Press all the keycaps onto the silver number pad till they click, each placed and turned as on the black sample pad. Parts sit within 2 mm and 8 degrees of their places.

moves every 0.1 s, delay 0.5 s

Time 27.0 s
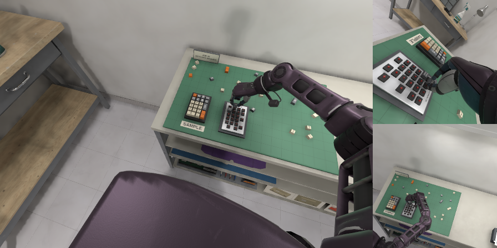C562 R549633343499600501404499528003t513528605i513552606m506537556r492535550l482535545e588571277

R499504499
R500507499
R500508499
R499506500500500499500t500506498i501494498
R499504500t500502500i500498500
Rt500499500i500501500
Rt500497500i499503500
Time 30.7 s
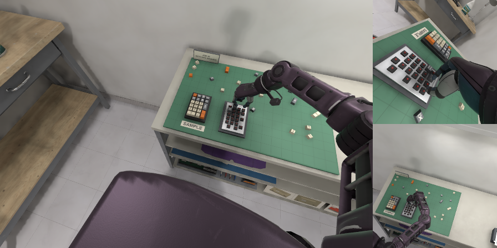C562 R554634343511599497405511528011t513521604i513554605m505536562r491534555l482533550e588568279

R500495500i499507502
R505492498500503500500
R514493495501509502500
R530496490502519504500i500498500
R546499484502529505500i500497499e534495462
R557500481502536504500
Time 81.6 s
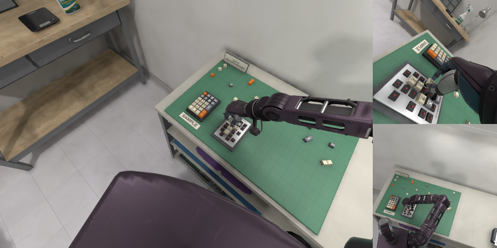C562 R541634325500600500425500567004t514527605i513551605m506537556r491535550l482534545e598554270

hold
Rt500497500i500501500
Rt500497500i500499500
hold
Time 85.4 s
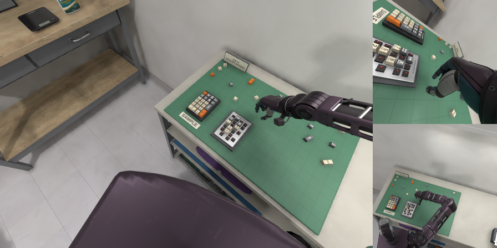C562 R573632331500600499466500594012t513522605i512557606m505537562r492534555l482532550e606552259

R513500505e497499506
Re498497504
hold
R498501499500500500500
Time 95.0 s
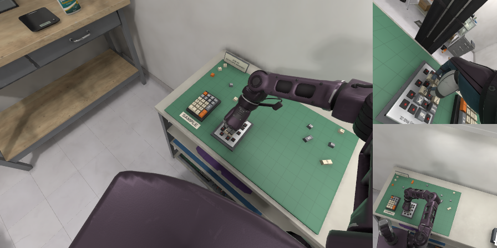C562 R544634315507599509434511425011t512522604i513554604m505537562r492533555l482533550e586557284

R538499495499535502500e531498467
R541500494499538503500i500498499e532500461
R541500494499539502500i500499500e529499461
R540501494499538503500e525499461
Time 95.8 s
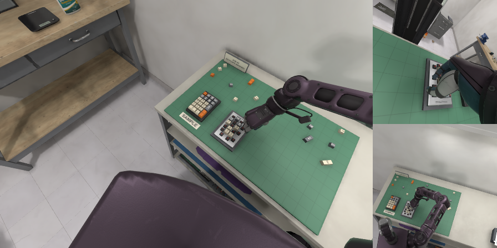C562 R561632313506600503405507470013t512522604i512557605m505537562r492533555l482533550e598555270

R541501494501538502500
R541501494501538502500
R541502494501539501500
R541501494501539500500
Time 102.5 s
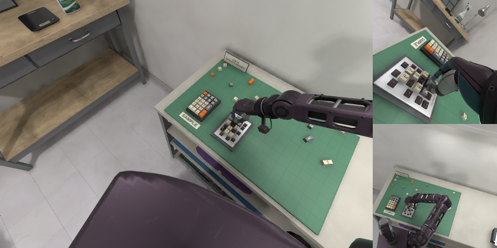C562 R547632325500600500426500567004t513527604i513550606m506537556r492534550l482534545e600551268

hold
R499501500
R500503500
hold
R499502500t500505499i501495499
R498502500t500502500i500498500
Rt500499500i500501500
Rt500497500i499503500
Rt500495500i499506500
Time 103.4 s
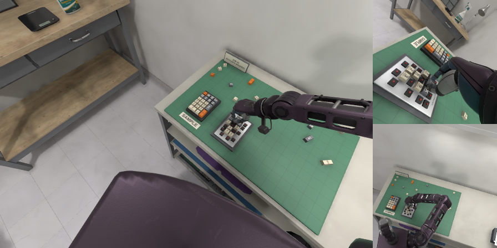C562 R547633325500600500426500567004t513527604i513550606m506537556r492534550l482534545e600552268

Rt500495499i499507499m500499502r500500502l500500501
Rt500498499i499507499m500500504r500500503
Ri500506499m500500504
Rt500501500i500501500m500500504r499500503l500500501
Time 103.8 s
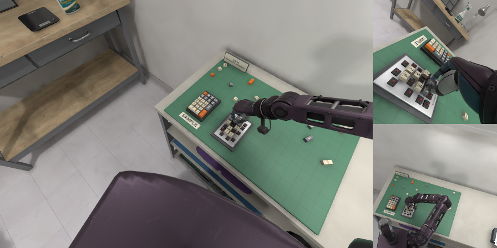C562 R547634325500600500426500567006t512525605i513551606m506537556r492534550l482534545e600553269

Ri500498501l500500501
Rr500500502l500500501
Ri500498500m499500501l500500501
R500499499r500500501l500500501
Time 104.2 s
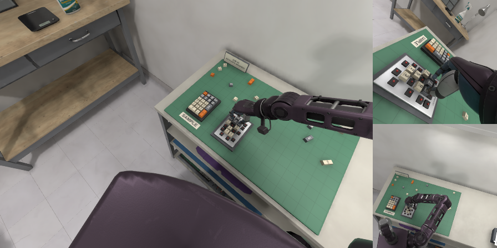C562 R547634325500600500426500567013t512521604i512558605m506536558r492534552l482534546e600553268

R502496498498500498500i500498499l500500501
R505494496496500495500i500499500l500500501
R508495492494500493500
R508498492494500493500l500500501
R505500495
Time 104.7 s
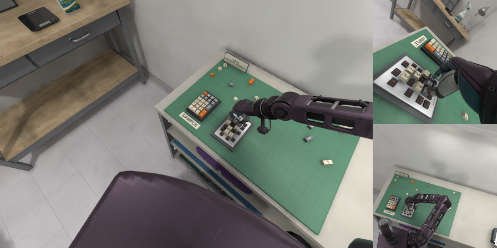C562 R547634325500600500426500567013t512522604i512558606m506536561r492534555l482534547e600553269

R501503499
R499506500e502514496
R499508500l500499500e501514498
R500509499i500502500
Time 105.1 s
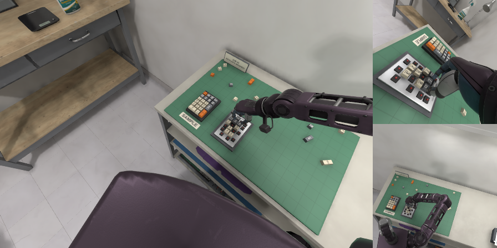C562 R550632324505600496426507567012t512522604i513556605m505536562r491534555l482534548e600550269

R500509498
R500508498l501500501
Ri499505501l501500501
Ri499505502
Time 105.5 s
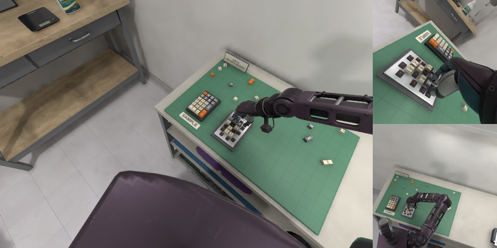C562 R551634323508599492426511567011t512522604i513555605m505536562r491534555l482534549e600551269

Ri499506502
R500506498i499507502
R500500498i499507502
R502493498i499508502
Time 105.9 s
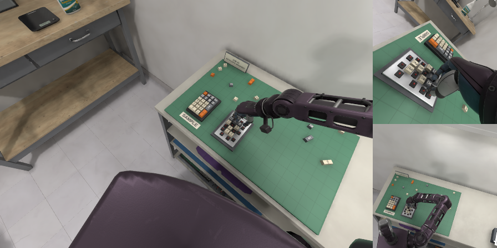C562 R551634323508599493426510567010t512522604i513553604m505536562r491534555l482533550e601552268

R511493498500504500500
R523495499502510501500i500502500
R543498497503518502500i500497499
R558499496503524503500i500496499e519498465
R568500495503527502500
R568501496503528502500i500498500
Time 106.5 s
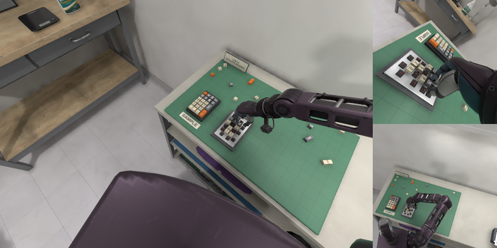C562 R551633322508599492426511567013t512522604i512558606m505536562r491534555l482533550e601552268

R566502496504528501500
R567502496504528501500
R568502496503528500500
R569503495502528500500e504503484
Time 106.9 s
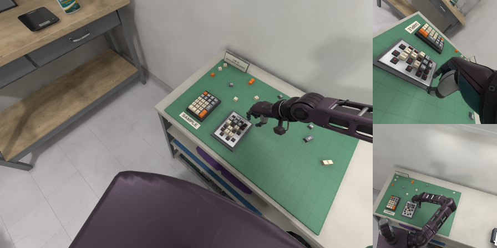C562 R566632322504600494441507581013t512522604i512558605m505536562r491534555l482533550e607551258

R568502496501528499500e502502490
R568502496501528499500e501504497
R567502497500528499500e499505502
R567502497500528499500e497506507
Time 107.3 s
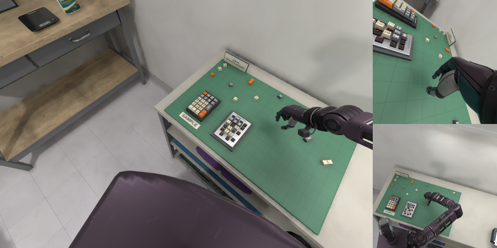C562 R589633321500600497470503595012t512522604i513557605m505536562r491534555l482533550e611552245

R568501497500528499500e496510514
R566502497500527499500
R553501498500522499500
R537500499500516499500
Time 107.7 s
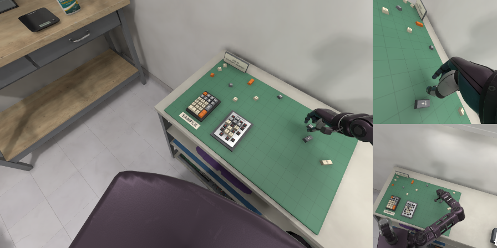C562 R619634319499600500512500599012t512522604i513557605m505536562r491534555l482533550e613554240

R519500500500509499500
hold
hold
hold
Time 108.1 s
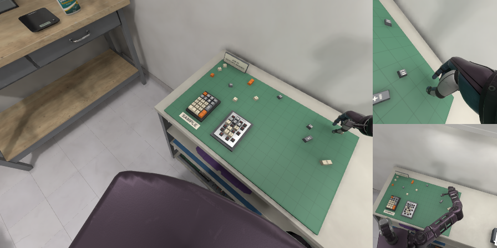C562 R642635318499600500543500590012t512522604i513557605m505536562r491534555l482533550e611558244

hold
hold
hold
hold
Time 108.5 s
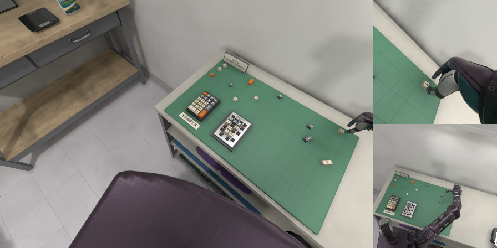C562 R655635318499600500560500580012t512522604i513557605m505536562r491534555l482533550e609562249

hold
R498498499
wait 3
R498509500500501500500
R499518500
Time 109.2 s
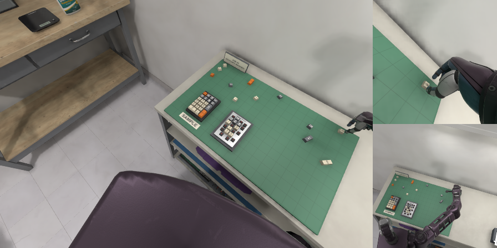C562 R655636318500600500560500580012t512522604i513557605m505536562r491534555l482533550e609561249

R499519500500501500500
R499512500t500504500i500495500
R499505500
R498502500i500494500
Rt500503500i501494500
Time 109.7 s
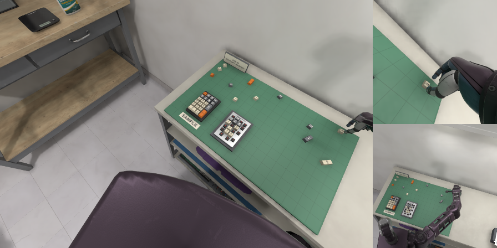C562 R655637318500600500560500580012t512522604i513557605m505536562r491534555l482533550e609562249

Rt500503500i501494500
Rt501500500i500497499
Rt501505499i501493498m500500499r500500499l500500499
Ri501494497m501500497r500500497l500500498
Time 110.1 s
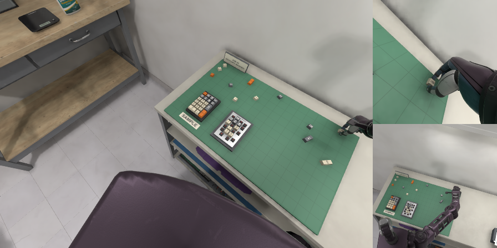C562 R655642318499600500561500579007t512525604i513553606m505536562r491534555l482533550e607567251

Rt500508498i501493498
Rm500500497l500500498
Rt500504499i500497499m499500500l500500499
Rt500499500i500499500m499500502r500500502l500500501
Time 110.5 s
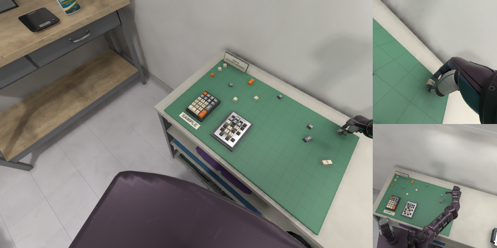C562 R655642318500600500561500579006t513525605i513550606m505536562r491534555l482533550e607567252

Rt500497500i500502500m500500502r500500502
Rt501495500i500504500
Ri500504500
Rt500497500i499505500
Rt499500500
Rt500501500i500504500
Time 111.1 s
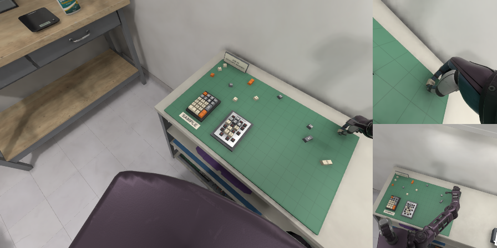C562 R655642318500600500561500579005t512525604i513550606m505536560r491534553l482533548e607567252

Rt500501500i500502500
Ri500501500
hold
hold
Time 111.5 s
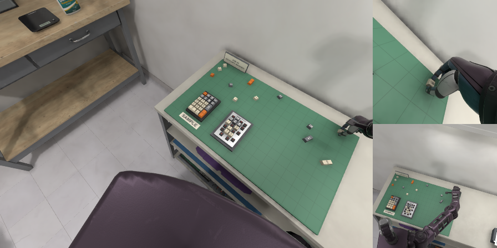C562 R655642318500600500561500579012t513521604i513554606m505536561r491534554l482533549e607567252

R498489499m500500501
R498481499l500500501
R498480499r500500501
R498487498m500500501
R497492499
R498493499l501500500
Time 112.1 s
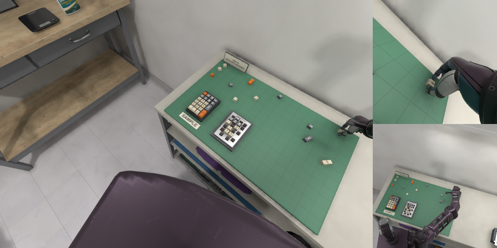C562 R655642318500600500561500579012t513522604i513557606m505536561r491534554l482533549e607567252

hold
hold
hold
hold
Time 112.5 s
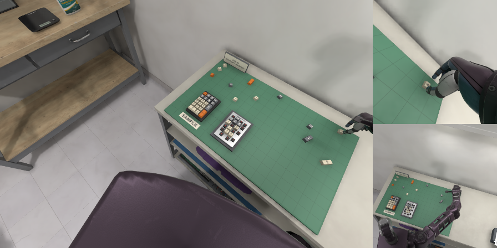C562 R655637318500600500561500579012t513522604i513557606m505536562r491534555l482533550e609562249

hold
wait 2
R498509499500499499500
R498519499500498499500
R498520499
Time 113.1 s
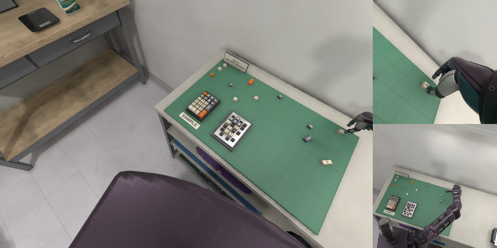C562 R655635318500600500561500579012t513522604i513557606m505536562r492534555l482533550e609561248

R499513499t500505500i500494500
R498505500
Rt500505500i501494500
Rt500504500i501493500
Rt500501499i500497499
R499500499t501506498i501493497m500500498r500500499l500500499
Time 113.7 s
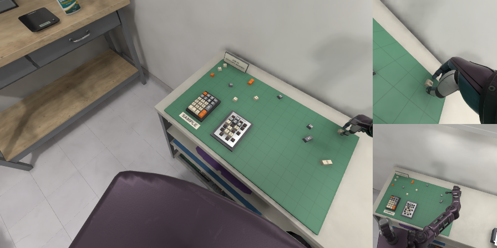C562 R655641318500600500559500580012t513522604i513557606m505536562r492534555l482533550e608565250

Rm500500497r500500497l500500498
Rt501508498i501494498
Rt500507499m500500497l500500498
Rm500500497r500500498l500500498
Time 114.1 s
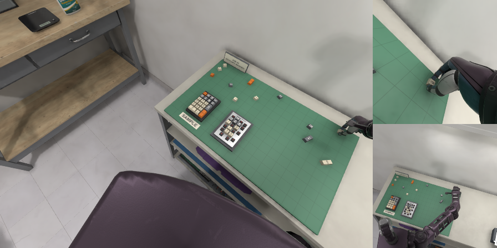C562 R655642318500600500559500580006t513526605i513552606m505536562r492534555l482533550e607567251

Rt500503499i500497499m500500499r500500499l500500499
Rt500500499i500499500m500500502r500500501l500500501
Rt500497500i500502500m500500502
Rt500496500i500504500
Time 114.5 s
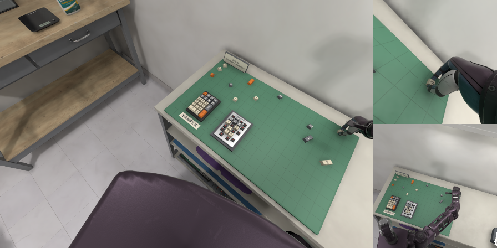C562 R655643318500600500559500580005t513526604i513550605m505537560r492534554l482533548e607567251

hold
Rt500499500
hold
hold
hold
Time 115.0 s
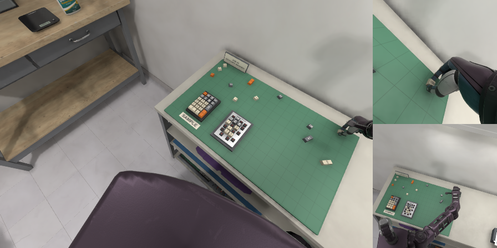C562 R655642318500600500559500580007t513525604i513551605m505537559r492534553l482533548e607567251

hold
R498489500e503489498
R498480499i500502500e507482495
R498479499i500502500m500500501l500500501
R498488498m500500502r500500501
R498492498r500500502
R498493498l501500501
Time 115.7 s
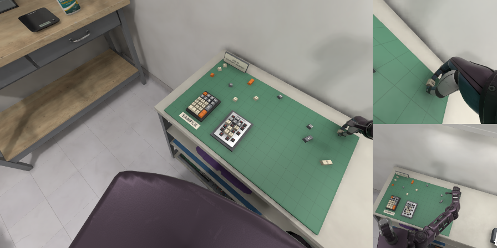C562 R655643318500600500559500580010t513522604i513554605m505537560r492534553l482533548e607567251

Rm500500501
hold
hold
hold
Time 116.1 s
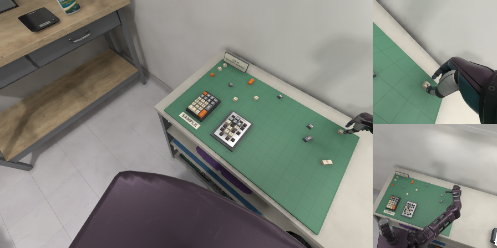C562 R655636318500600500559500580011t513522604i513556605m505537561r492534554l482533549e609561249

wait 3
R498509500500499500500
R498519500
R498520500500499500500
R499513500t500505500i500496500
hold
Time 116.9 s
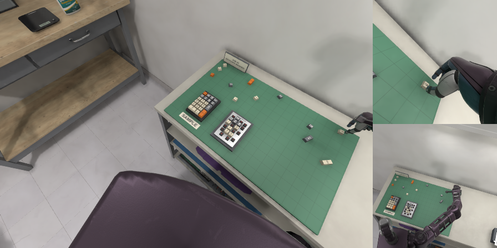C562 R655635317500600500559500580011t513522604i513556605m505537562r492534555l482533549e610560248

R498502499i500496500
Rt500504500i500495500
Rt499500500i500499500
R499499499t500504498i500495498m500500499r500500499
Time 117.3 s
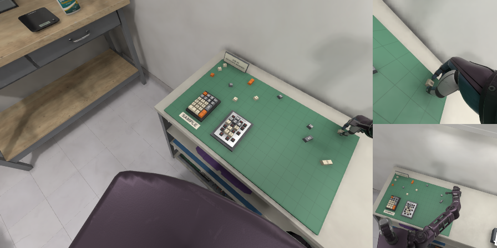C562 R655641317500600500558500581011t513522604i513556605m505537562r492534555l482533549e608565250

Rt501505498i501494498m500500497r500500498l500500498
Rt501507498i501493498
Rm500500497r500500497l500500498
Rm500500497l500500498
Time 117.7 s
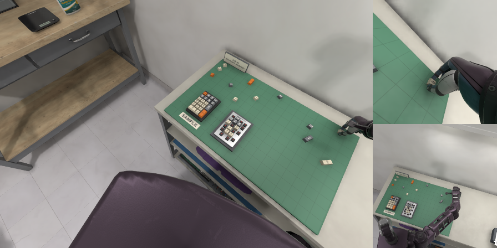C562 R655642317500600500558500581005t513527605i513552606m505537562r492534555l482533549e608566250

R498494500r500500498
R498485500m500500498r500501498l500501498
R493481500500498500500
R483486500500494500500
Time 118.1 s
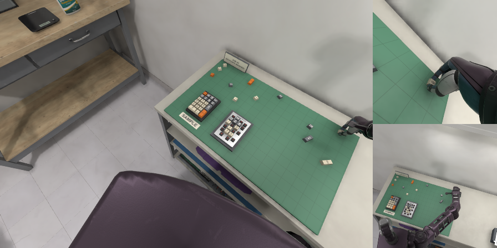C562 R655642317500600500558500581004t513527604i513551605m506537559r492534553l482533548e608566250

R467493500500488500500e507483485
R450495502500482500500e507481484
R437495502500477501500e507486481
R432495502500475501500e505492480
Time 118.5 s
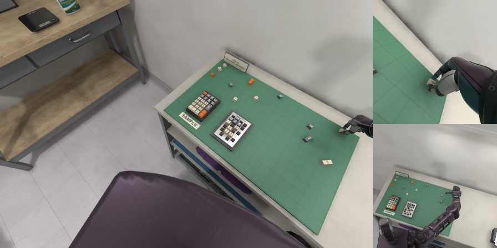C562 R655639317500600500558500581004t513527604i513551605m506537557r492534551l482534546e608564249

R432495502500475501500
R433494503500476500500
R432495503500475500500
R432495503500475501500
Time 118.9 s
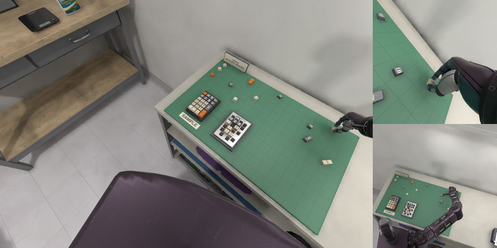C562 R641636318501600500543500590004t513527604i513551605m506537556r492535550l482534545e611558245

R432496503500475501500e498497510
R433495503500475501500e497494515
R432495503500475501500
R433495503500476500500
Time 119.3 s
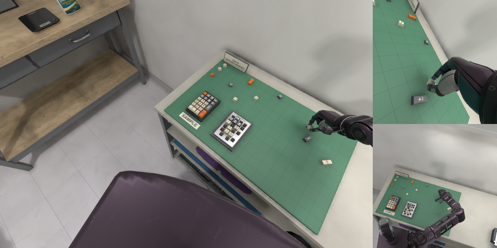C562 R616635319501600500512500599004t513527604i513551605m506537556r492535550l482534545e613556239

R433497503500476500500
R434499502500475500500
R433499503500475501500
R433499503499475501500e482497539
